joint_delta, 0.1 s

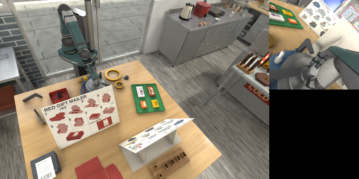R joints -58 14 110 17 0, 339 483 109, 2 4 -100, 52 85 4, 38, tips 14 18 124, 24 72 126, 4 71 125. Torso joints 475. Base. Camera 980 984 1007, -63 -17 -76, -41 90 13

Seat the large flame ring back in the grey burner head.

R500500500500500503t501501501i500504500m502503500
